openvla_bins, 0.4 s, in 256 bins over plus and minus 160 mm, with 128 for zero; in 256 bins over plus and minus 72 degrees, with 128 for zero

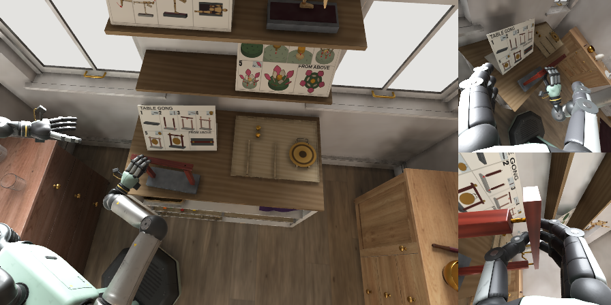R -396 40 1263, 57 -78 25, -5 -34 -94, 10, tips 0 -15 144, 23 13 146, 0 13 146, -23 13 146. L -638 -86 1099, 79 2 62, 52 52 -68, 126, tips 0 76 145, 23 -74 147, 0 -74 147, -23 -74 147. Base. Camera 1479, 0 -39 -92

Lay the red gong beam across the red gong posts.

128 130 132 128 128 128 0 128 128 128 128 128 128 128 128 128 128 128 128 128 128 128 128 128 128 255 128 128 128 128 128 128 128 128 128 128 128 128 128 128 128
